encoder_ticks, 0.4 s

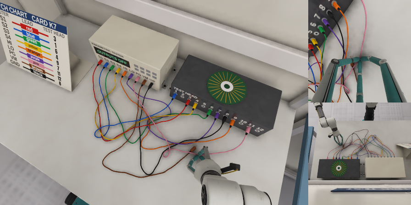R joints 102 86 -95 107 -93 61 6, 572 -390 14, 45 13 -88, -85 -25 -47, 2, tips 0 -7 200, 7 4 200, -6 4 200. Torso joints 253. Base. Camera 386 -288 724, 40 21 -89, 47 -88 0
3209,3022,964,3265,988,2746,2114,2,0,-7,200,7,4,200,-6,4,200,253,0,0,2048

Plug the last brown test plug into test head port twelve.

3259,3003,948,3243,1013,2780,2108,0,0,4,197,-3,-2,196,4,-3,195,253,0,0,2048
